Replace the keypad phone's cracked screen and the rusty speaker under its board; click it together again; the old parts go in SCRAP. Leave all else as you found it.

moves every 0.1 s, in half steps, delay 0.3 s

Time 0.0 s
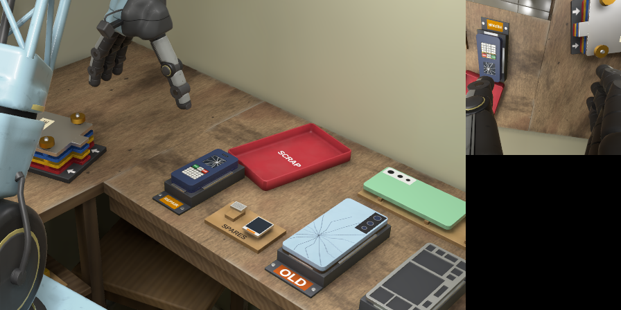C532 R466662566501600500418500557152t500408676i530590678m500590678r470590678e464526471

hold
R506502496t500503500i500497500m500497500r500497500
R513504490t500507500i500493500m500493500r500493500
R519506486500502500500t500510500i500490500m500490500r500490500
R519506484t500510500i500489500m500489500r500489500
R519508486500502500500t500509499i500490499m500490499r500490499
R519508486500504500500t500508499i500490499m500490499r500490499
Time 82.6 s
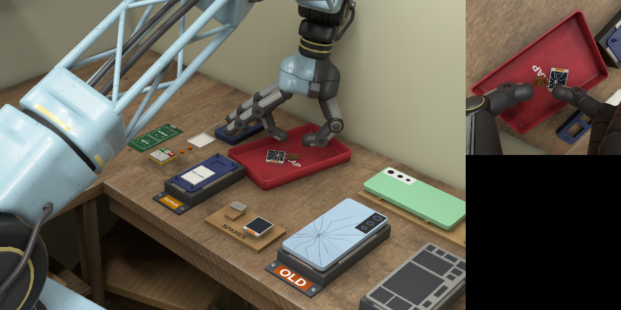C532 R536691566486598487401487505024t500475658i530625657m500522660r470625657e513564478

R441496405510436496500t500499501i500503498m500504503r500503498
R445498402512434496500t500499501
R444498404512436496500
R443502406511442500500
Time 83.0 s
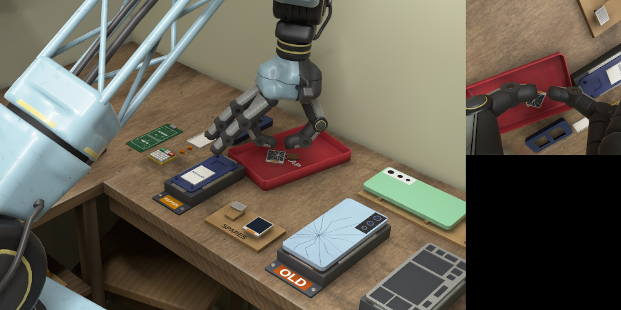C532 R526687549494599489405491470013t500480657i530623658m500515658r470624658e509546465

R448510410508450501500
R463524436506466502500
R479534466504484501500
R492528488499496502500
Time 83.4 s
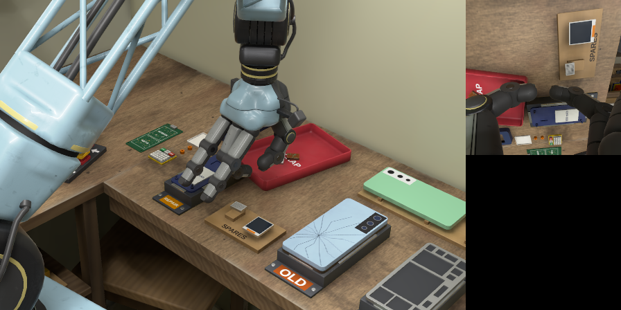C532 R516687531500600497425498433017t500479658i530624658m500519660r470625657e507535453

R499514497
hold
R500500500500500500500
hold
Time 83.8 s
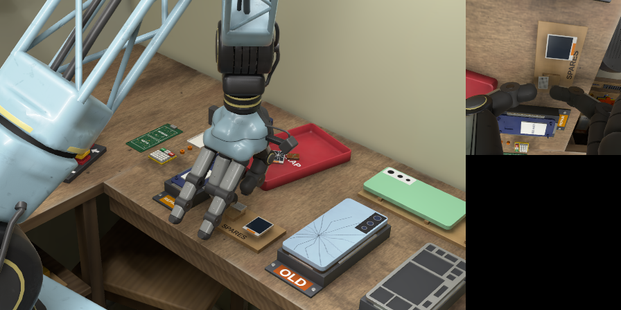C532 R510693522500600499438499422017t500479658i530624658m500519660r470625657e508534450

hold
R499508502
R499516504
R499518502498498499500
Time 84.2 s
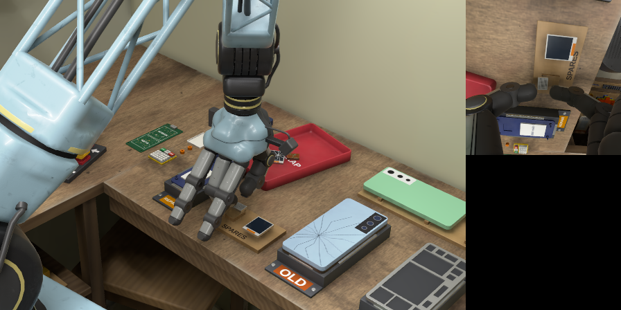C532 R510694522500600499438499422017t500479658i530624658m500519660r470625657e508534450

R500516500
R501512498
R500508500
R500504500
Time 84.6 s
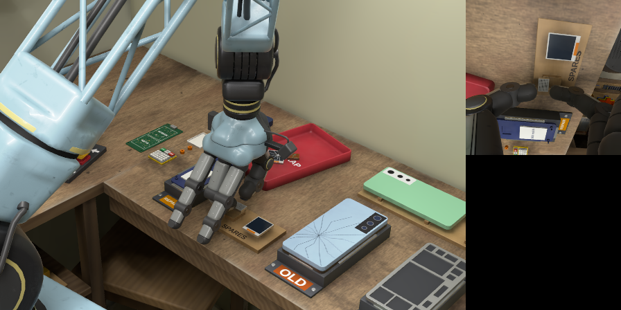C532 R510697522500600498438499421017t500479658i530624658m500519660r470625657e508536452

hold
hold
hold
Rt500504500m500497500
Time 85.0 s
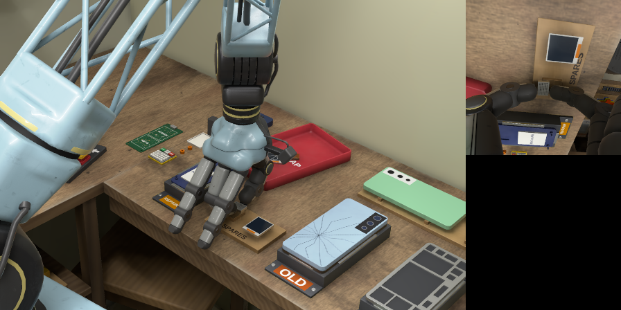C532 R510698522500600498438499421017t500479658i530624658m500519660r470625657e509537453

Rt500506500m500495500
hold
Rt500504500m500495500
Rt500500499m500498498r500499500
Ri500497503m500496497r500496504
Ri500494505r500494505
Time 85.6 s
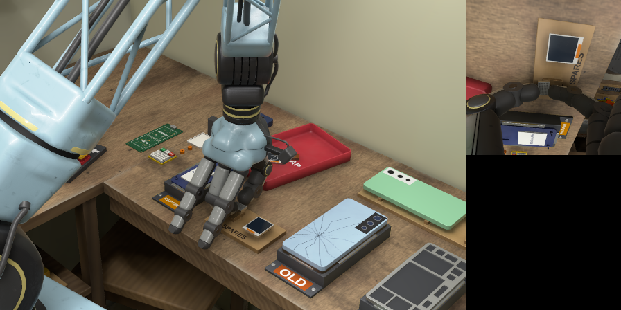C532 R510698522500600498438499421010t500483658i530624658m500516661r470625657e509537453

Rt500502499i500493506m500496499r500495504
Ri500494505r500495504
Ri500494504r500494505
R500498500
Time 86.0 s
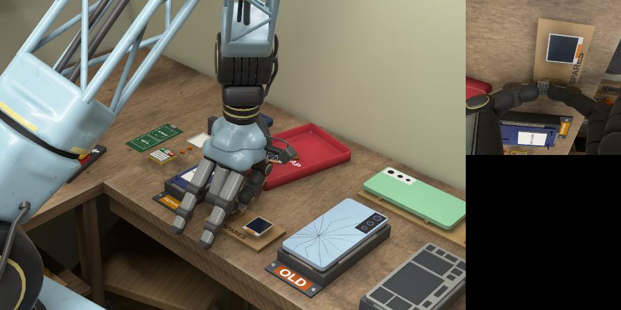C532 R510698522500600498438499421010t500482657i530619662m500515659r470618662e509537453

R500494500
R500488500i500495503r500499500
R500484500i500493504r500501499
R500482500
